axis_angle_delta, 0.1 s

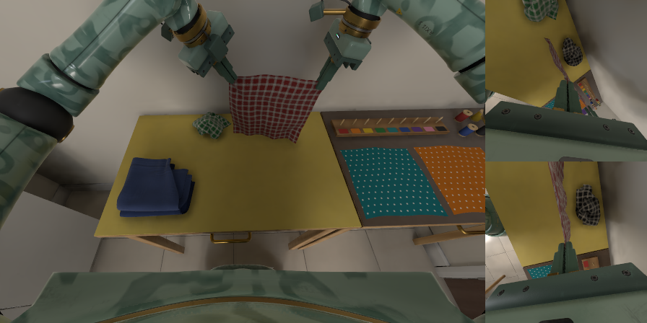R 574 -202 1017, 0 18 -98, 100 0 0, 2. L 573 29 1038, 22 -46 -86, 65 -59 48, 1. Base. Head 0 58. Camera 157 0 1306, 53 0 -85, 0 -100 0

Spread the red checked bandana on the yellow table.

right position: 0.0 -0.1 -1.8; rotation: -0.52 -0.77 -0.36 0.4; gripper: 0.1
left position: 0.0 0.1 -1.9; rotation: 0.26 -0.62 0.74 0.4; gripper: 0.0
base: 0.0 0.0 0.0
